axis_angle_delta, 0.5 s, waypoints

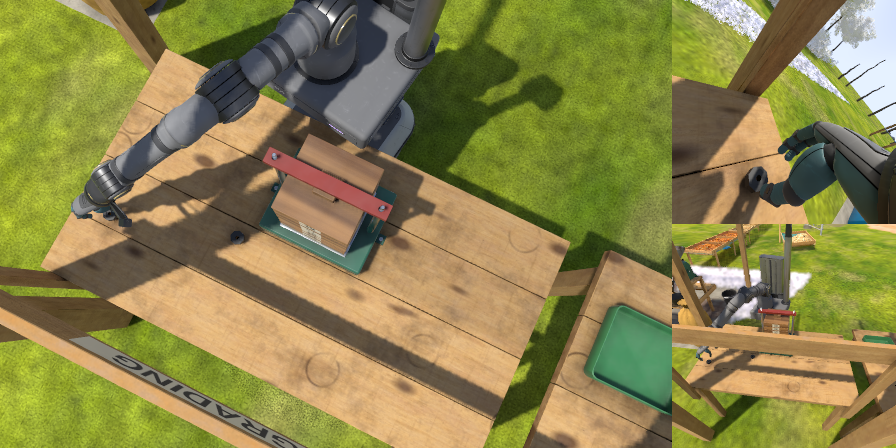R 634 -224 70, 0 0 -100, 72 -70 0, 43, tips 12 12 104, 18 67 106, 3 67 105. Base. Camera 501 324 1276, -13 -7 -99, -58 82 1

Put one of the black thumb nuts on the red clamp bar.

position: 0.0 -0.1 -5.4; rotation: 0.33 -0.91 -0.24 0.1; gripper: 3.3; thumb: 0.0 0.5 0.0; index: 0.0 -0.5 0.0; middle: 0.0 -0.5 0.0
base: 0.0 0.0 0.0
